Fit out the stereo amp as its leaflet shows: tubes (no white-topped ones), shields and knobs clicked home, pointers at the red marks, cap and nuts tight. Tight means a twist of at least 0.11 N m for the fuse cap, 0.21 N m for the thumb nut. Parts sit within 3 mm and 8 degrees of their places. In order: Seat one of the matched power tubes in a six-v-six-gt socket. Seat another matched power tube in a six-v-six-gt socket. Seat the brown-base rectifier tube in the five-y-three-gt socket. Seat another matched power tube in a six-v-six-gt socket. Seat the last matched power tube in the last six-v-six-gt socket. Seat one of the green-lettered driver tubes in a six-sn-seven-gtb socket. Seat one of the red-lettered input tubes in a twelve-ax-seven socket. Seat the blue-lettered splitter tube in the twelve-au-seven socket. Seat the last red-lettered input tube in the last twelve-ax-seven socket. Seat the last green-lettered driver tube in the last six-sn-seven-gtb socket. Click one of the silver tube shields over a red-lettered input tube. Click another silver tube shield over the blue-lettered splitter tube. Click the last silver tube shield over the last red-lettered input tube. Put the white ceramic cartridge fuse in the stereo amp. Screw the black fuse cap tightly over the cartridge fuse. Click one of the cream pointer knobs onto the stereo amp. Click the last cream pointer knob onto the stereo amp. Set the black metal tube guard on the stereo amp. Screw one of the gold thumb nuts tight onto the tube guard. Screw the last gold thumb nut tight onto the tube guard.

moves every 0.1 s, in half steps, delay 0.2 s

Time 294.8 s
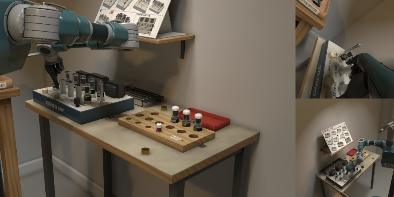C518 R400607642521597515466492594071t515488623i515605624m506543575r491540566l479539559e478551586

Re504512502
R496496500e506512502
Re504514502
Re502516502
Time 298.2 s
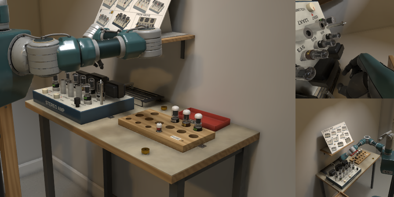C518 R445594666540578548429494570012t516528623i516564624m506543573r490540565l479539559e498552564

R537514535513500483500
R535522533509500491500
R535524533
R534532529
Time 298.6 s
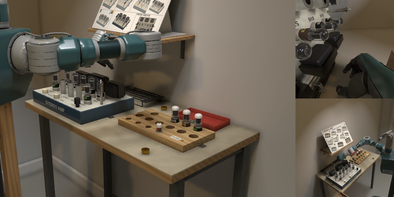C518 R454597674549567556427495569022t515522625i515572626m506544574r490540566l478539560e497555565

R530536527498500502500
R524542524496500506500
R522546522493500507500
R522546522489500511500
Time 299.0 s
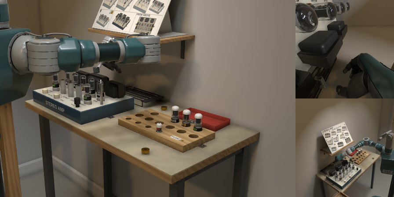C518 R462603681549567557427495569022t515521625i515572626m506544574r490540566l478539560e496558567

R524540524487500513500
R524534524489500513500e481480531
R522528520491500511500
R513514511
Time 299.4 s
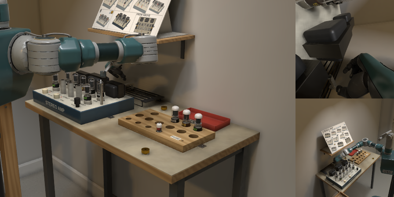C518 R467614686543574551428495569022t515521625i515572626m506544574r490540566l478539560e494558571

R502504502
hold
hold
hold
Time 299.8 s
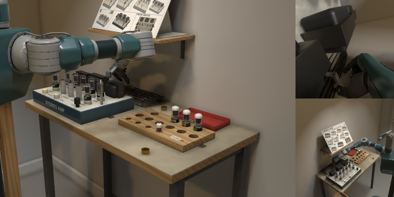C518 R471618690540578548428494569022t515521625i515572626m506544574r490540566l478539560e491556575

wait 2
R494498498
hold
R496498498
hold
R500500500498500502500
R507510507491500509500e491514513
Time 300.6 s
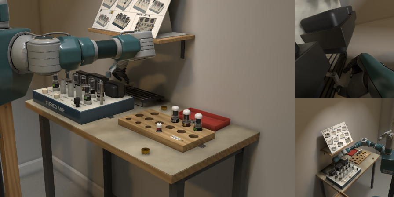C518 R470617689540578548428494569022t515521625i515572626m506544574r490540566l478539560e491556575

R513520515485498515500e482534523
R509526513482498519500e480544522
R502524504485498517500
R498514500491500509500
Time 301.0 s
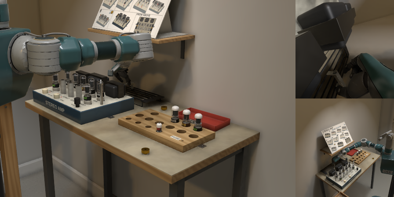C518 R472620691535584543428494569022t515521625i515572626m506544574r490540566l478539560e490559577

hold
R496496498500500500500
hold
hold
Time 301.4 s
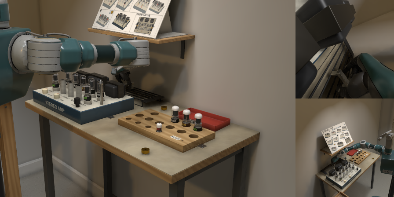C518 R472624692527589536428494569022t515521625i515572626m506544574r490540566l478539560e487564579

Rt500504500i500496500
Rt500507500i500494500
Ri500494500
Rt500506500i500494500
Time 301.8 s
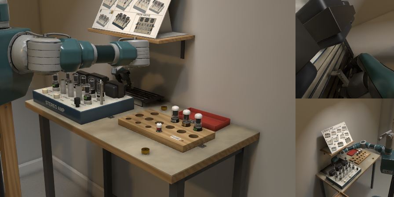C518 R472623692527589536428494569019t515523625i515570626m506544574r490540566l478539560e487564579

Rt499505500i500494500
Rt499505500i500493500
Rt500505500i501493500
Rt500505499i500498499
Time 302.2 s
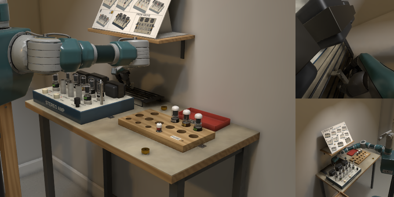C518 R472623692527589536428494569007t515531625i515563626m506544574r490540566l478539560e487564579

Rt500506500i500499499
Rt501507498i502489497r500500499
Rt502521492i504474490m500500497r500500497l501500498
Rt504532483i507462480
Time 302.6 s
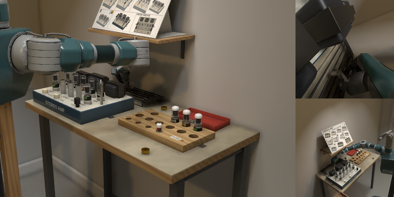C518 R472623692527589536428494569002t515535625i515561626m506544574r490540566l478539560e487564579

Rt505537480i506460477m500500497r500500497l501500497
Rm500500497r500500497
Rm500500497r500500497l501500497
Rm500500497r500500497
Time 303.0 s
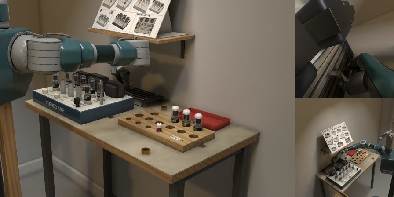C518 R472623692527589536428494569000t515536624i517558626m506544571r490540563l479539557e487564579

Rm500500497r500501497l500500498
Rm500500497r500501497l500500498
hold
R498498500m500500497r500501498l500501498
R498496500
hold
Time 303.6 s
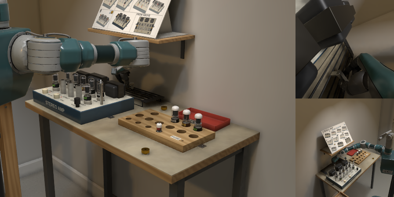C518 R472623692527589536428494569000t515537624i516559626m506544566r490540558l479539553e487564579

Rm500501498r500501499l500501499
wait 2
Rr499501500l502498503
hold
Rl502498503
hold
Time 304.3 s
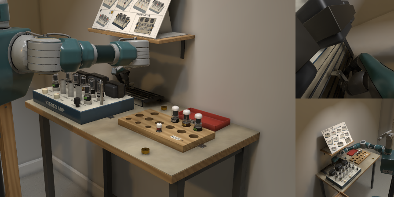C518 R472623692527589536428494569000t515537624i516559626m506545562r490542556l479540552e487564579

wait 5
R494480498509502491500
R492462495516502481500
R489456489520502478500
R483462485522502476500
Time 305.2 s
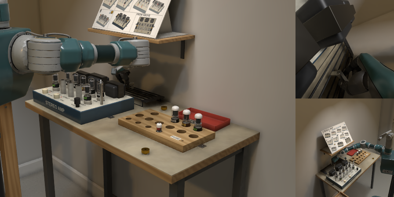C518 R472622692530588538428494569000t515537624i516559626m506545562r490542557l480538554e488562578

R477466482522500478500
R473464482520500480500
R474462478515500483500e516508477
R472456476513500485500
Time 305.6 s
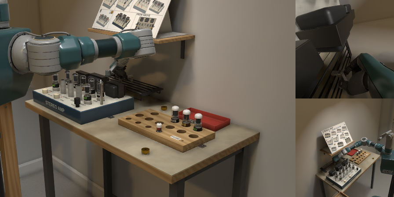C518 R470614690543574551428495569000t515537624i516559626m506545562r490542557l480538554e492555574

R476454478511500487500
R481456482511500487500
R489458491511500485500
R494462498511500487500
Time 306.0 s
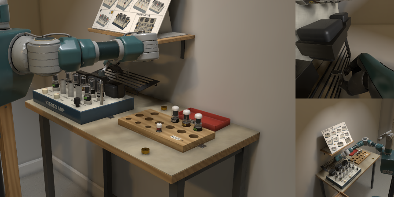C518 R466605685551564558428495569000t515537624i516559626m506545562r490542557l480538554e495556569

R498474500509500493500
R500488500
R500496500500500498500
hold
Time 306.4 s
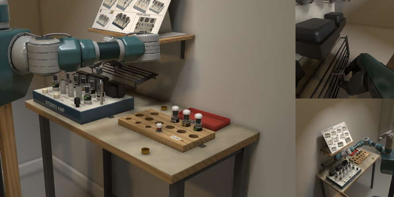C518 R465598685555555562427496568000t516537624i516559626m506545562r490542557l480538554e496557567

hold
hold
R491478491504496494500
R485460487507492489500
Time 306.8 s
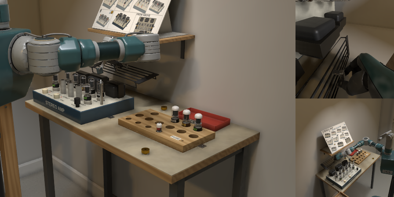C518 R465598685556555562427496568000t516537624i516559626m506545562r490542557l480538554e496556567

R479454482509494489500
R476458480507496491500
R472464476
R470470473
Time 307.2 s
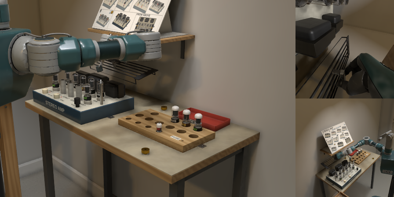C518 R463591683556549567424498566000t516537624i516559626m506545562r490542557l480538554e497555565

R466478473498502502500
R464480473496502506500
R462482473493500507500e500478498
R458482472491500509500
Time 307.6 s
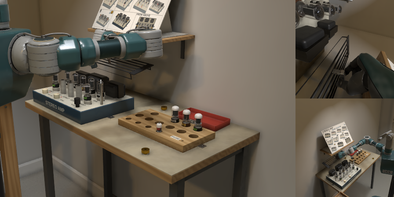C518 R458586678556547568424498565000t516537624i516559626m506545562r490542557l480538554e498552564

R450478472489500511500
R442478469487500513500
R437472465485500515500
R433472462485500515500
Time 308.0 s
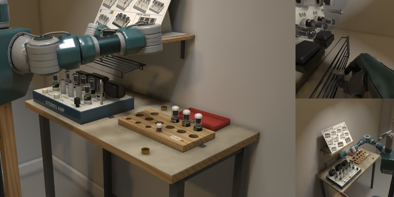C518 R449582671553556564424497565000t517537624i516559626m506545562r490542557l480538554e497548564

R433478462487500513500
R433484462491500511500e487482517
R435490460491500509500e487482517
R437496463491500507500e484488521
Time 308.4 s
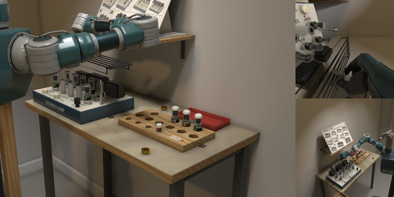C518 R435578663547568557425497566000t517537624i516559626m506545562r490542557l480538554e495543568

R445506465493500507500e486498519
R450516470494500505500e488504519
R466520477496500504500e491508515
R477518484498500502500e495510510
